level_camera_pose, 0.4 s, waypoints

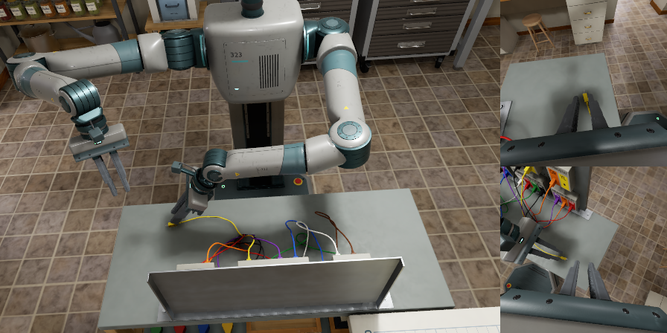R -383 775 588, 12 95 -29, -92 0 -38, 22. L -272 943 606, -57 82 -5, -9 0 100, 22. Base. Camera 1002, -4 77 64, 100 5 0
R404694397512595471408500462022 L432736401443582495491500600022 B500500500

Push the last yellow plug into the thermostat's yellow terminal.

L429746402444582488479500598022
